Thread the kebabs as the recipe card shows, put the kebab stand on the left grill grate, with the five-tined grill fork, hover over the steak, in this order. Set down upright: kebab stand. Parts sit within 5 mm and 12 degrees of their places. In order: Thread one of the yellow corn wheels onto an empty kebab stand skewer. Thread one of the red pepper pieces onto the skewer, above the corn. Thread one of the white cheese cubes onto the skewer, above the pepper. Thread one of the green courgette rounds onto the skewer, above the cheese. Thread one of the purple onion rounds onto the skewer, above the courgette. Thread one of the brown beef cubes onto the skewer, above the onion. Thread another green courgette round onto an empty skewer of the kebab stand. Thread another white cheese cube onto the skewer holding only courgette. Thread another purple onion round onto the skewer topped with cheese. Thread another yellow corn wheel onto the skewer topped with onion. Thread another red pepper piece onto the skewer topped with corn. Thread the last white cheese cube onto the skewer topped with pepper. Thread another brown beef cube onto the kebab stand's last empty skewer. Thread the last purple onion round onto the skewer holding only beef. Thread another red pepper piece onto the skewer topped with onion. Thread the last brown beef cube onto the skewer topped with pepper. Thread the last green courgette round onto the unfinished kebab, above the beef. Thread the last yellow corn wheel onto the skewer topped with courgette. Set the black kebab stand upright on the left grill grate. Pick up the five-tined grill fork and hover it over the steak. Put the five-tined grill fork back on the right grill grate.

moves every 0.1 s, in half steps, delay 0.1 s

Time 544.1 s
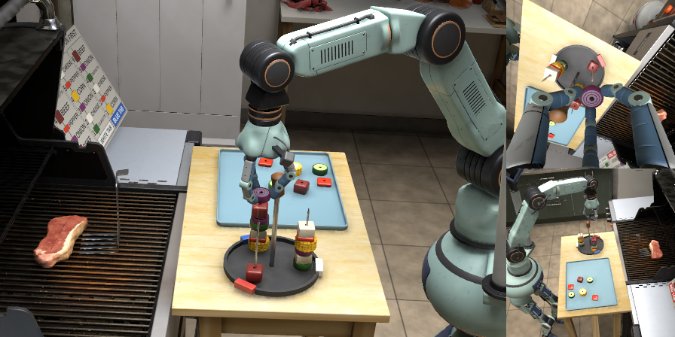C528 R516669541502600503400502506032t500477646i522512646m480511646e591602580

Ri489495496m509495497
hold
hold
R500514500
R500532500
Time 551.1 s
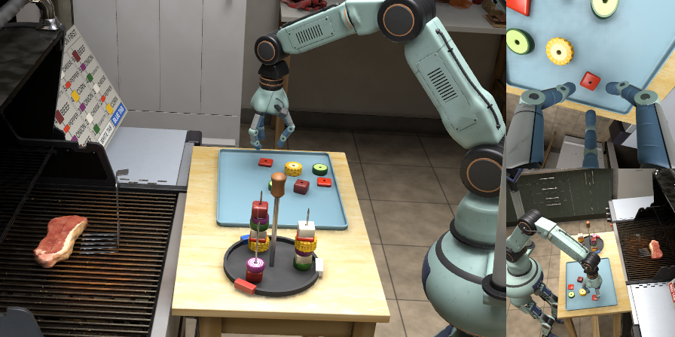C528 R522705668500600500401500517053t500466647i530517647m470517647e591606628

R500548500
R500558500500498500500
R500550500
R500534500
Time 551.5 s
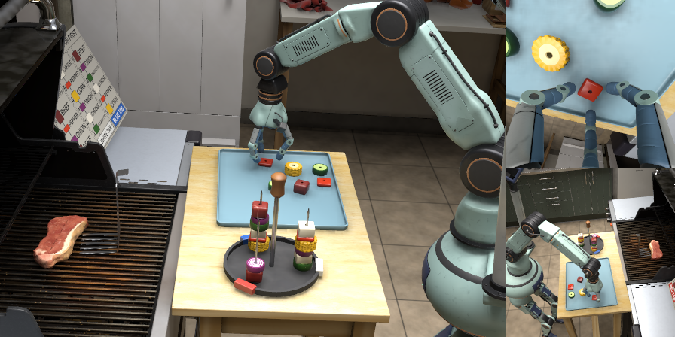C528 R522715668500600500401500516053t500466647i530517647m470517647e588609629

R500516500
hold
hold
Rt500505500i496498500m505497500
hold
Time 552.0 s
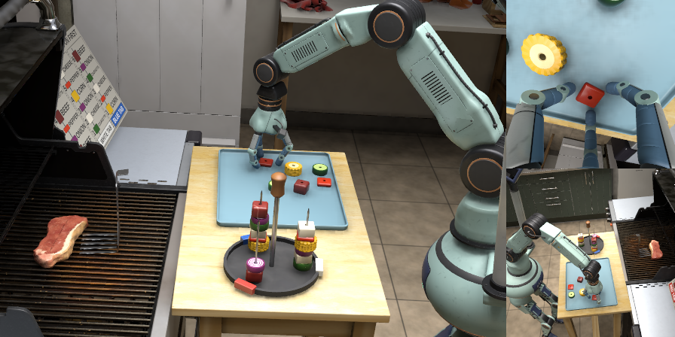C528 R522718668500600500401500516053t500466647i530517647m470517647e586611630

Rt500505500i496498500
Rt500505500i496498500m505497500
Rt500505500i496498500m504497500
Rt500505500i496498500m505497500
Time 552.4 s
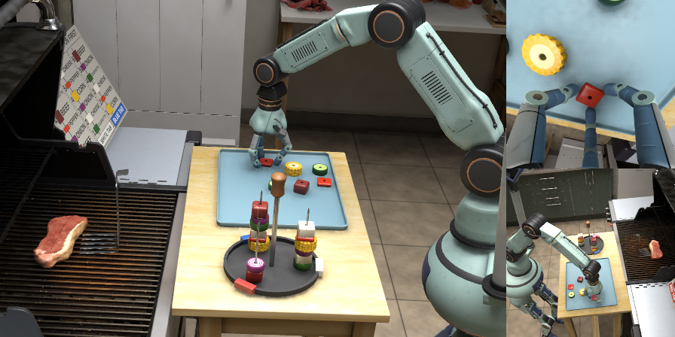C528 R522718668500600500401500516043t500471647i526515647m475514647e586611630

Rt500501500i499499500m502499500
Rt500504498i495497498m506497498
Rt500507497i490494496m510495496
Rt500508497i489494496m511494495
R501494499
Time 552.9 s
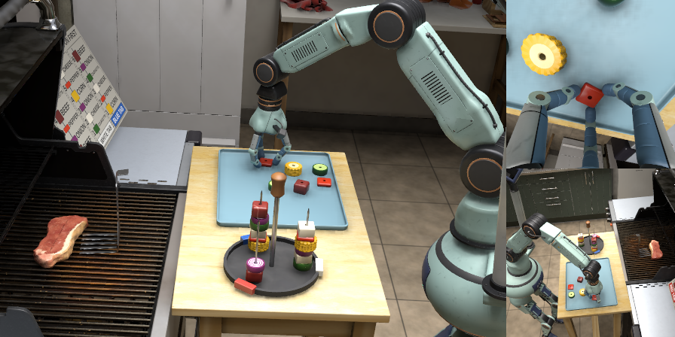C528 R522718668500600500401500516038t500474646i525514646m477513647e586611630

R501480499
R499458499
R497434494
R495424474
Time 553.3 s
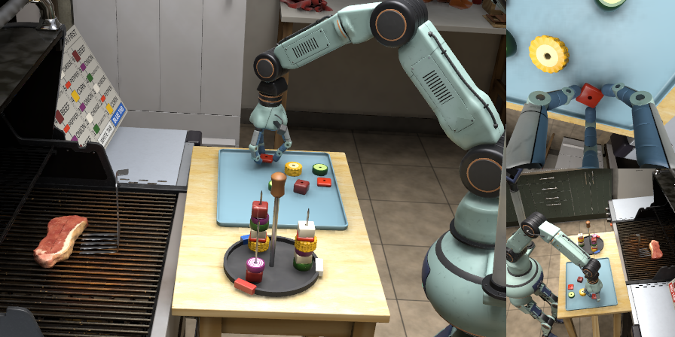C528 R522713668500600500401500516037t500475646i524514646m478513646e588609629

R490428449
R485444426501498499500
R483456412
R480464406499498499500
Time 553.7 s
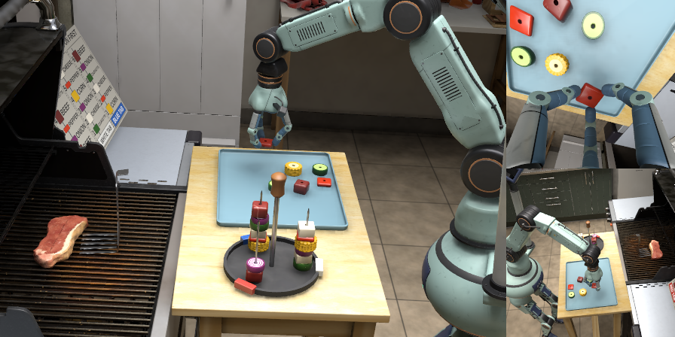C528 R520698658500600501401500516037t500475646i524514646m478513646e593603622

R480466403499498499500
R480466403
R483468406499498499500
R481466405500496500500
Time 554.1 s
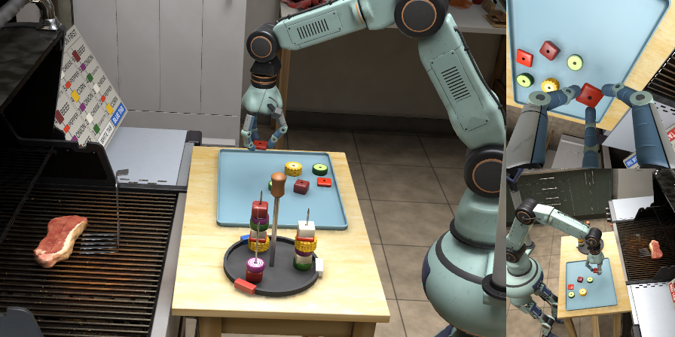C528 R517691637500600501401500515037t500475646i524514646m478513646e595599613

R481466405
R480466403499498499500
R480466406499498499500
R480468406
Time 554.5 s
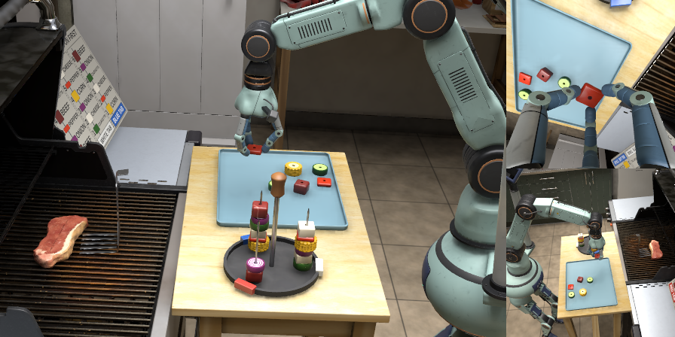C528 R513683615501600502401501513037t500475646i524514646m478513646e595597606

R481466405500498500500
R480466403
R480468406499498499500
R480468406499496499500
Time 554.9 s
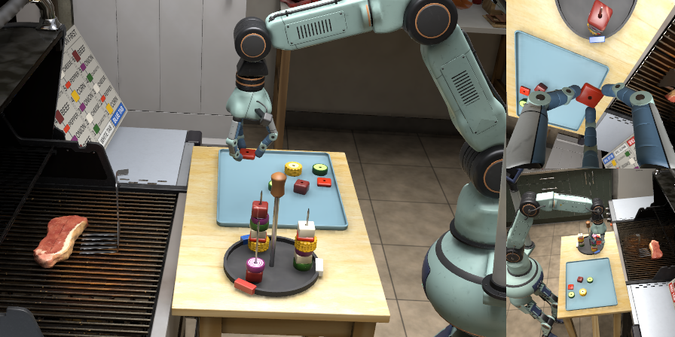C528 R509675594501600503401501512037t500475646i524514646m478513646e593598599

R480468406
R487468405500498500500
R496472402
R506476401500498500500
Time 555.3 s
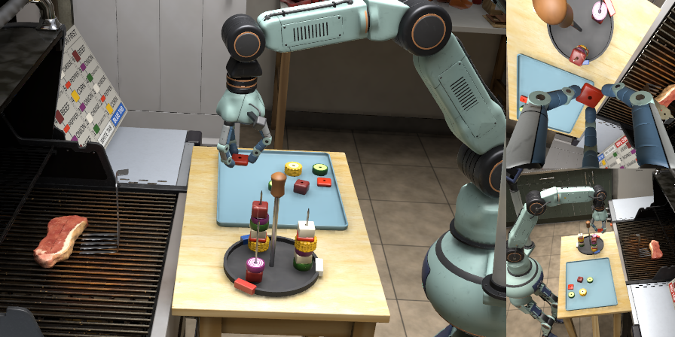C528 R505668573502600503400501509037t500475646i524514646m478513646e588602591

R520484402
R532490409499498499500
R542496419499496499500m509495497
R540500437
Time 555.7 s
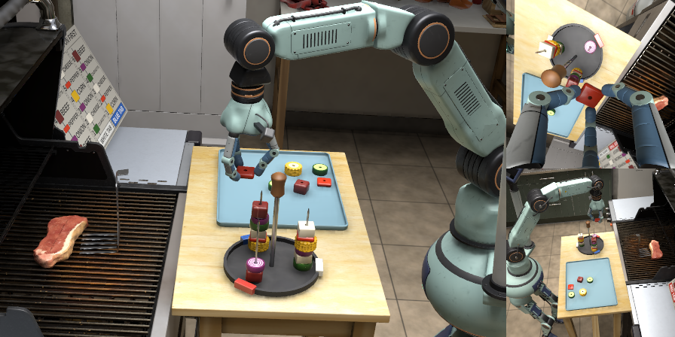C528 R509664552502600504400502508037t500475646i524514646m478513646e588603583

R529502458
R518502478
hold
hold
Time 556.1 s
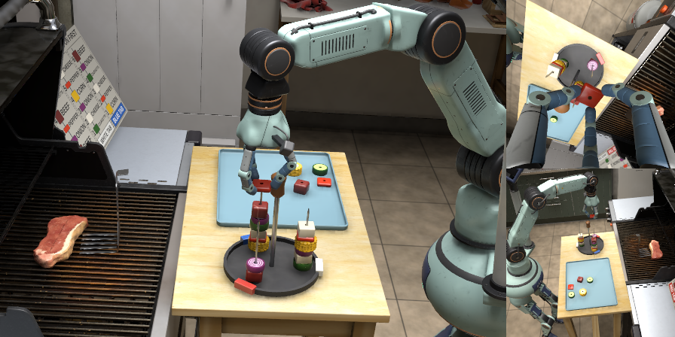C528 R516664541502600504400502507037t500475646i524514646m477513646e592601580

hold
hold
R500500500501500499500
hold
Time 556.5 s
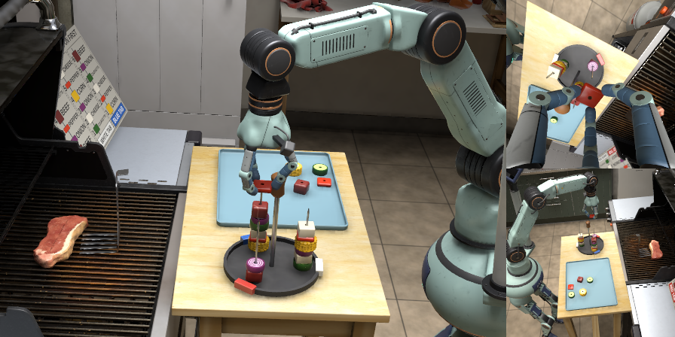C528 R516664541502600503400502507037t500475646i524514646m477513646e592601580

hold
hold
R500512500
R499528501
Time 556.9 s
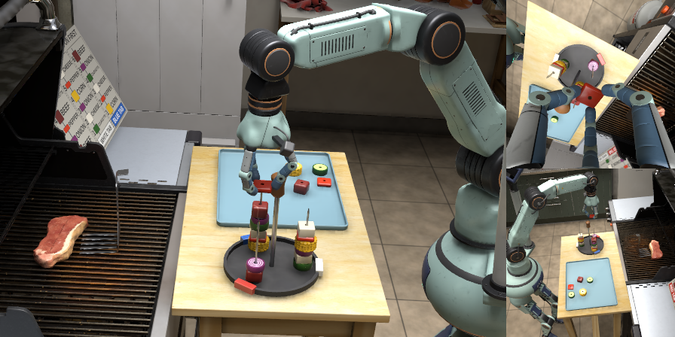C528 R516664541503600504400502507037t500475646i524514646m477513646e591602579

R497550500
R497566500
R499562501
R500552500
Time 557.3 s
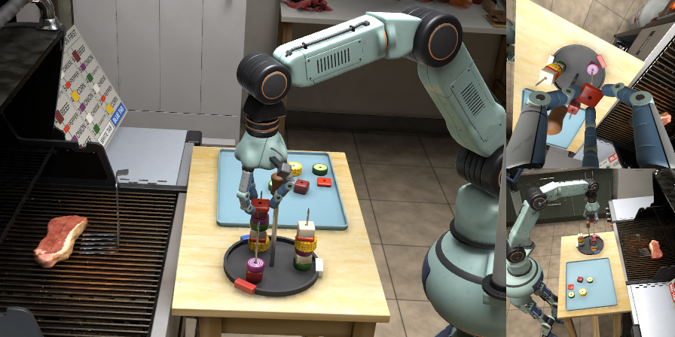C528 R516676541503600504400503507037t500475646i524514646m477513646e590603579

R500542500
R500540500
R501550499
R500564500
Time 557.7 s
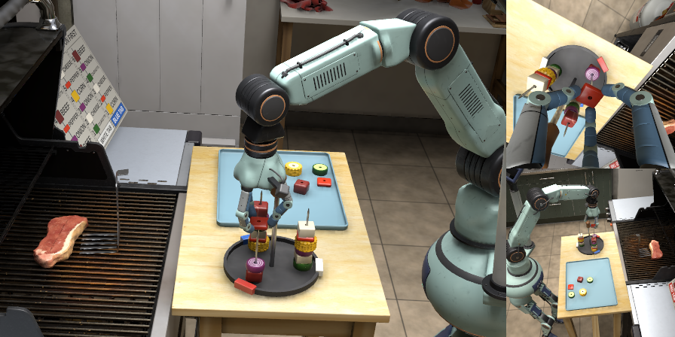C528 R516686541503600504400503507037t500475646i524514646m477513646e589604579

R500570500
R501568501
R501552501
R500536500
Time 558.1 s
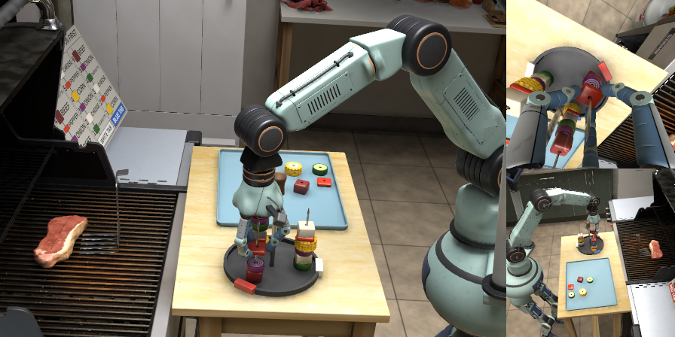C528 R516701541503600504400503507037t500475646i524514646m477513646e585607578

R500518500
R500504500
hold
hold
Rt500505498i493497497m507497497
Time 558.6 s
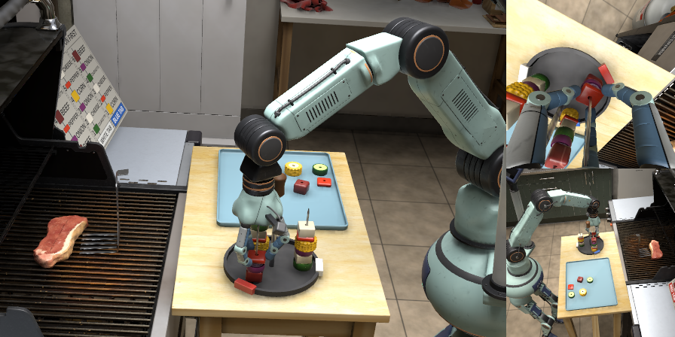C528 R516704541503600504400503507037t500475646i524514646m477513646e584608577

Rt500502499i497499499m502499499
Rt500499500i501500500m499501500
Rt500497500i503501500m497501500
Rt500495500i504502500m496502500
Rt500493500i505503500m495503500
Rt500495500i503502500
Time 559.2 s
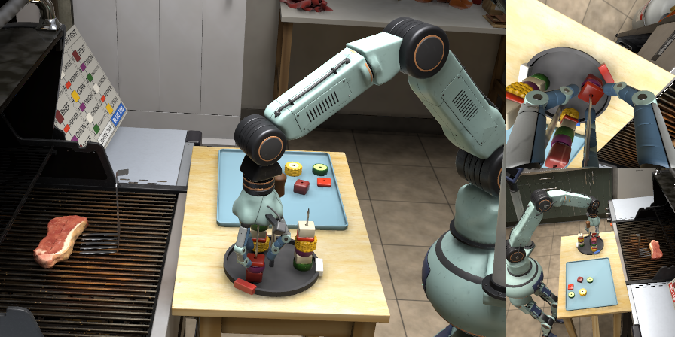C528 R516704541503600504400502507044t500471646i527515646m474515646e584608577

Ri501501500
hold
hold
R500484500t500502499i497499499m503498499
R500464500t500505499i493496498m508496498
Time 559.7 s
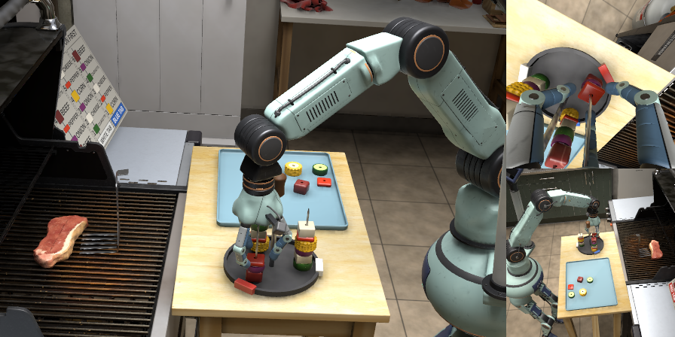C528 R516704541503600504400502507051t500467646i529517646m471517647e584608577

R500438500t500501500i498499500m503499500
R500418500t500504500i495497499m505497499
R500402500t500498501i503502501m496502501
R503396503500500500500t500498501
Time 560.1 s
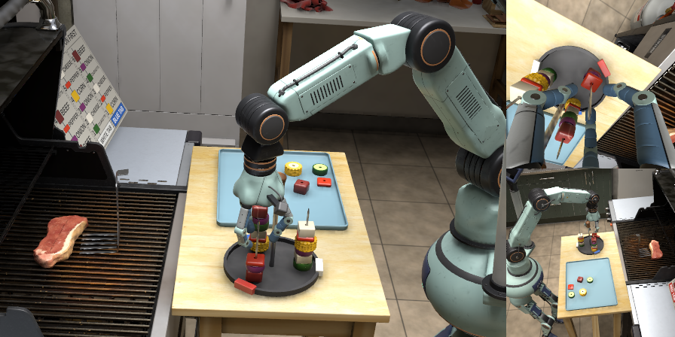C528 R516691542502600504400502507043t500470646i525515646m475514646e588605579

R505394511
R509396524500502500500
R517412544500504500500
R524432563500506500500
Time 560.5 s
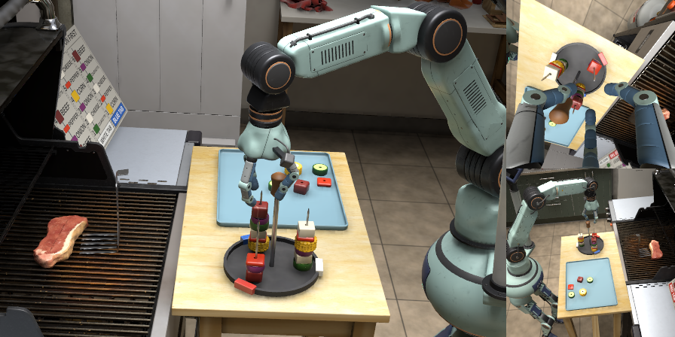C528 R517668544502600503400502507048t500468647i528516646m472516646e593600582

R530462584500508500500
R534496597500510500500
R534522597500510500500
R531538594500508500500
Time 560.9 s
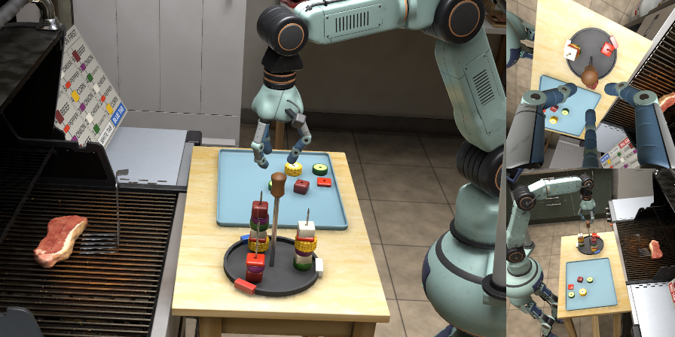C528 R523659562501600502401501513049t500468647i528516646m472516646e603593591

R527548590500508500500
R526556591500508500500
R526556588500508500500
R526556586501510501500
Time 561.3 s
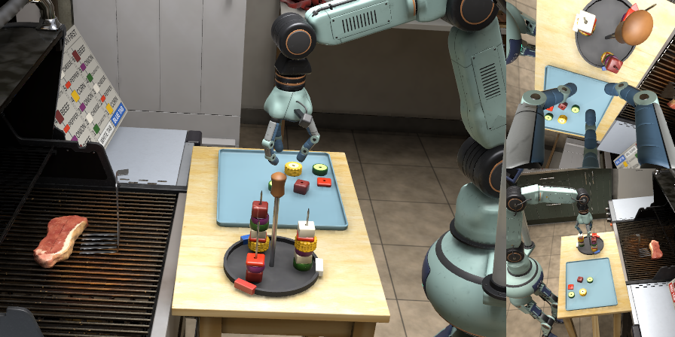C528 R529670582501600501402501519049t500468647i528516646m472516646e612589598

R526558586501510501500
R526556588501508501500
R526556588500508500500
R526558588500508500500
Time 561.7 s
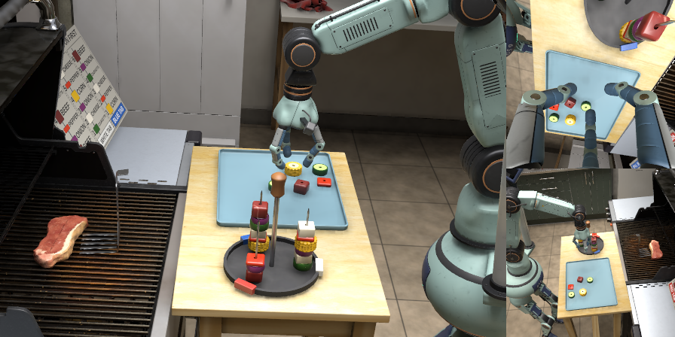C528 R535682602501600501403500526049t500468647i528516646m472516646e615588602

R524558587501508501500
R526558586501508501500
R525554581500508500500
R522548576500508500500
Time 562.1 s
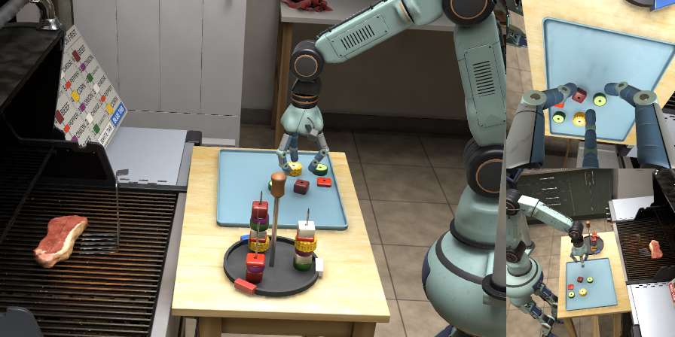C528 R540696621500600500405500532049t500468647i528516646m472516646e614589606

R515536557503506500500
R510524534503504500500
R505512514
R501502504
